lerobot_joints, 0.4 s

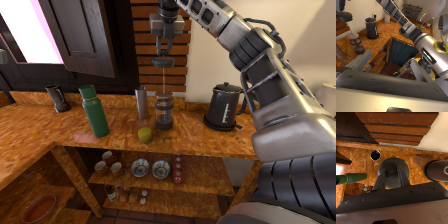R joints 124 48 -87 66 -101 101 38, 550 -400 383, 47 -21 -86, -41 -91 -1, 30. L joints 90 31 -46 84 -41 90 -45, 382 44 394, -37 -82 -43, -89 44 -8, 110. Torso joints 418. Camera 109 -58 415, 66 -55 -50, -64 -77 0
{"right_j1.pos": 124.4, "right_j2.pos": 47.5, "right_j3.pos": -87.4, "right_j4.pos": 65.9, "right_j5.pos": -101.0, "right_j6.pos": 101.2, "right_j7.pos": 38.0, "right_grip.pos": 28, "left_j1.pos": 90.2, "left_j2.pos": 31.4, "left_j3.pos": -46.0, "left_j4.pos": 84.2, "left_j5.pos": -41.4, "left_j6.pos": 90.2, "left_j7.pos": -45.1, "left_grip.pos": 100, "t1.pos": 417.5}

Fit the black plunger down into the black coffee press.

{"right_j1.pos": 123.0, "right_j2.pos": 49.6, "right_j3.pos": -87.4, "right_j4.pos": 69.7, "right_j5.pos": -101.1, "right_j6.pos": 100.2, "right_j7.pos": 39.9, "right_grip.pos": 1, "left_j1.pos": 90.2, "left_j2.pos": 31.4, "left_j3.pos": -46.0, "left_j4.pos": 84.3, "left_j5.pos": -41.4, "left_j6.pos": 90.2, "left_j7.pos": -45.1, "left_grip.pos": 100, "t1.pos": 417.6}
